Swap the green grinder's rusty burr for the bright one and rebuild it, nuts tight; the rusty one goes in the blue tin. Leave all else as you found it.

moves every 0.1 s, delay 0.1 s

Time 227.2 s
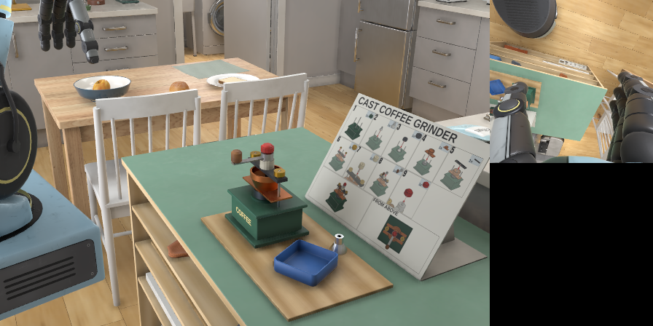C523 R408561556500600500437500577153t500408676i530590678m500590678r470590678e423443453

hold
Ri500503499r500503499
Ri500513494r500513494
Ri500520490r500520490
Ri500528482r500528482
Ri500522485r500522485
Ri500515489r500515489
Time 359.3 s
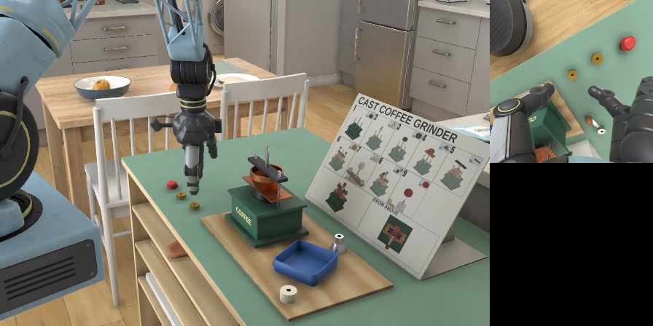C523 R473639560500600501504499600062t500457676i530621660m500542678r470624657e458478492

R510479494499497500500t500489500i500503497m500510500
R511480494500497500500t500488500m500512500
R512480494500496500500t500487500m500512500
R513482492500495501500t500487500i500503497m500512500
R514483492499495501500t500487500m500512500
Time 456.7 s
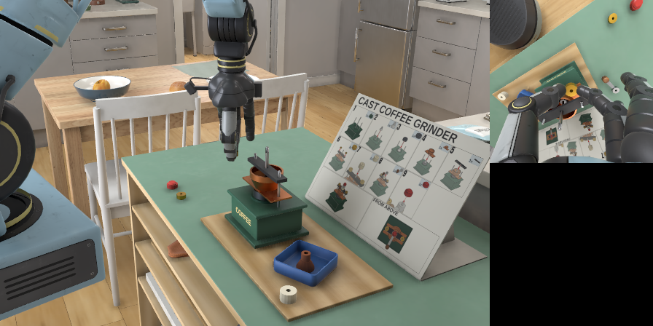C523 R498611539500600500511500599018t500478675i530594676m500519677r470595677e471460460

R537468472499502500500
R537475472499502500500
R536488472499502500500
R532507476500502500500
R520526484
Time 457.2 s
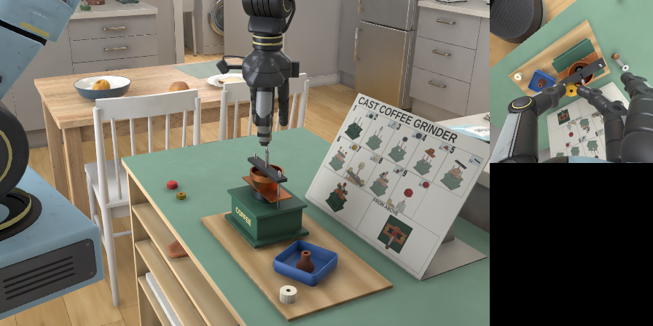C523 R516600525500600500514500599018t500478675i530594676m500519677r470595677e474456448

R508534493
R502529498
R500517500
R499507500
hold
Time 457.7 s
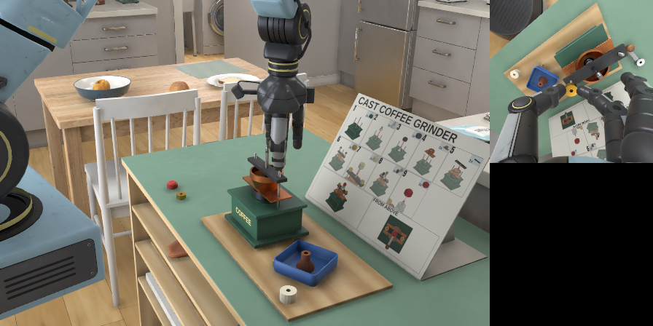C523 R520612522500600500515500599018t500478675i530594676m500519677r470595677e480461452

hold
hold
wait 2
R500502499
R500503499
R500505499
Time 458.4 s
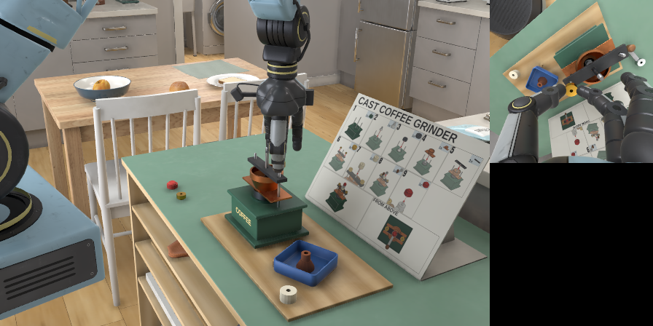C523 R520613522500600500515500599018t500478675i530594676m500519677r470595677e480462452

R500505500
R500505500
R500505500
R500505500
R500505500
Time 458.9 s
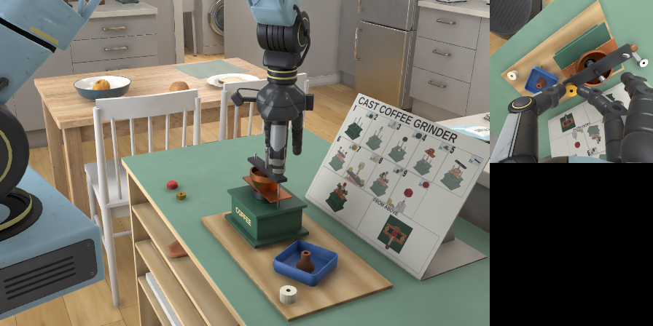C523 R520615522500600500515500599018t500478675i530594676m500519677r470595677e481463453

R500505500
R499505500
hold
hold
R500500500
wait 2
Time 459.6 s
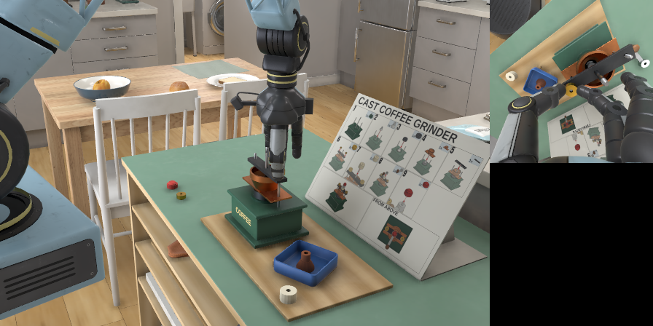C523 R520617522500600500515500599018t500478675i530594676m500519677r470595677e481463454

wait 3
R500500500499521500500
R500500500499542500500
R500500500500554500500m500487496
R500500499500554500500
R500500499500554500500
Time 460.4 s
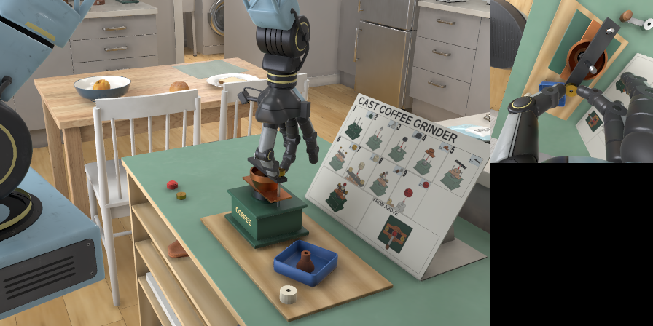C523 R520617522500600500573500569018t500479675i530594676m500520678r470595677e475462460

R500500500499554500500
R500500500500554499500
R500500500500553499500
R500500499500553499500
R500501499500553500500
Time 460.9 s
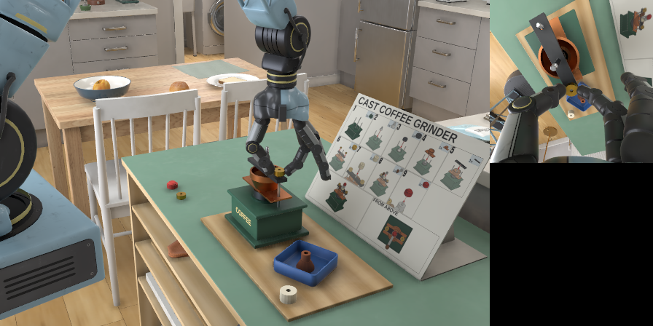C523 R520617522500600500598500481018t500479675i530594676m500520678r470595677e465462468

R500500499500550500500t500507498m500490497
R500500499500533500500t500502499m500496499
R500500499499510500500t500499500m500501500
R500501499499481500500
R500501500500459500500m500501500
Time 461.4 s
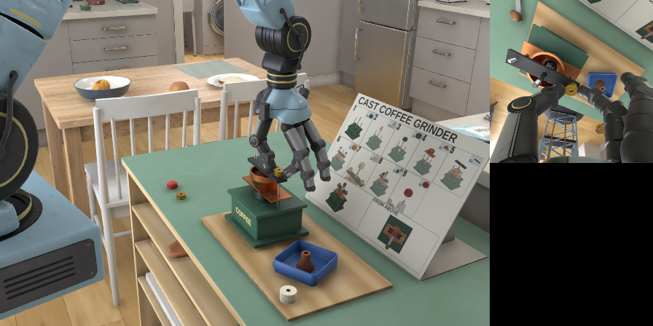C523 R520617522500600500584500446021t500477676i530594676m500521678r470595677e461462472

R500500500500448500500t500499500m500501500
R501499500500446501500t500497500i500504498m500502500r500504498
R500499500500446501500m500502500e523500480
R501500500500446501500
R500500500501446500500i500512494r500513493
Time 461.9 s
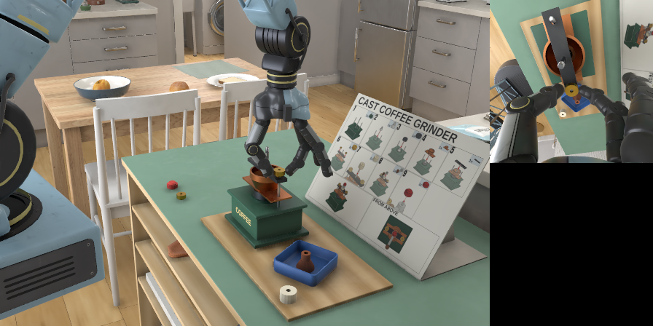C523 R520617522500600499593500536027t500474676i530597674m500524678r470598675e471462463

R499500500501446500500i500515492r500516490
R499500500500447501500t500503500i500525483m500497500r500524483
R500500499500447501500t500501500m500499500
R501500500500450501500t500504499i500511492m500494498r500510493
R500500500500468500500t500502500i500505496m500498500r500505496
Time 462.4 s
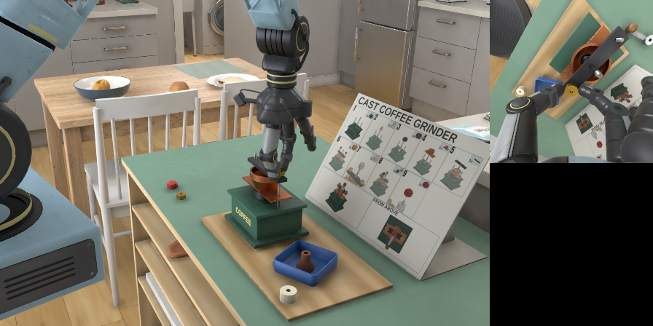C523 R520617522500600500527500596024t500475676i530623658m500522678r470623658e480463455

R500500500500491500500m500497499r500501499
R500500500500519500500t500505499i500497503m500492498r500497503
R500500500500541500500t500508497i500493506m500487495r500493506
R500500500500552500500t500509497m500486495r500493506
R499500500500554500500t500509497i500492506m500486495r500492506
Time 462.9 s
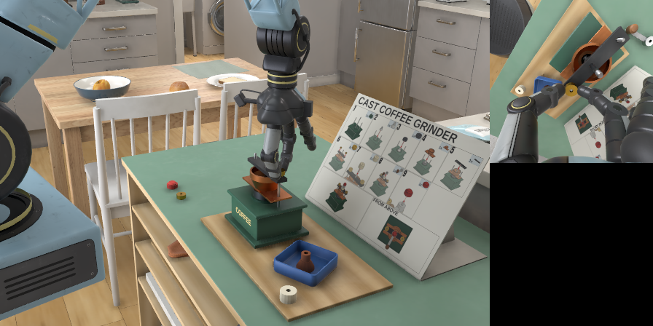C523 R520617522500600500558500581019t500478675i530619662m500520677r470619662e477463458

R500500499500554500500i500492506r500492506
R500500499500554500500i500492506r500492506
R500500499499554499500i500492505r500492505
R500500499499553499500i500492505r500492505
R500499500500553499500i500492505r500493504
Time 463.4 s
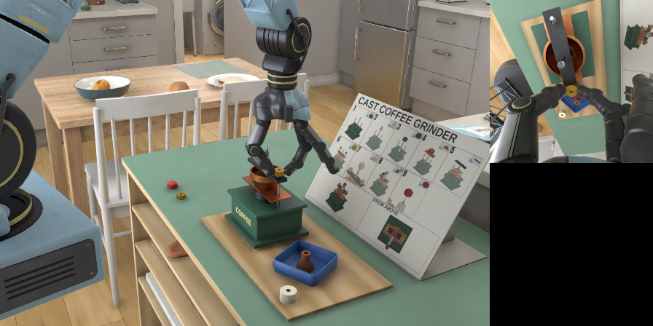C523 R520617522500600500600500500018t500478675i530607670m500520677r470607670e467462467

R500499500500553500500i500492505r500492504
R500499499500550500500i500492504e485501513
R500500500500533500500i500495502r500494503
Ri500497501r500494503
Ri500496501
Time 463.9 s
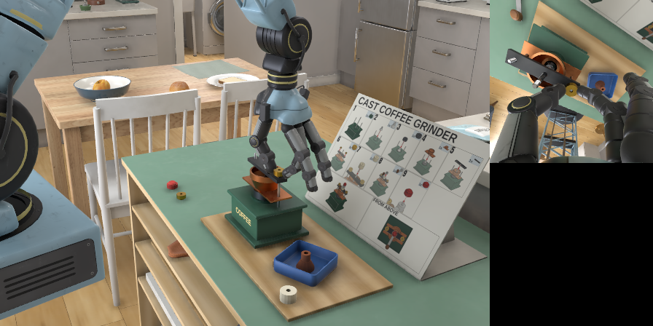C523 R520617522499600500578501437018t500478675i530598675m500519677r470598675e461463472

hold
hold
Rt500504499i500501500m500493498
R500500499500497500500t500499500i500503499m500499500r500501500
R500500499500479500500m500501500
R500500500500460500500t500499500
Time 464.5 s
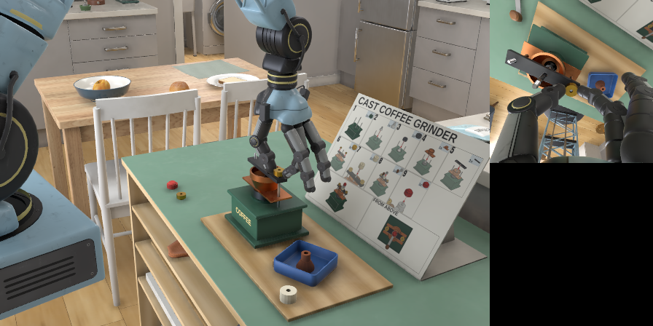C523 R520617522500600500581500441020t500477676i530596675m500520678r470596676e462462472

R500500500500448500500t500499500m500501500
R500499500500446500500
R500499500500446500500t500499499m500501499
R500500500500447501500
R500500500500447501500t500499500
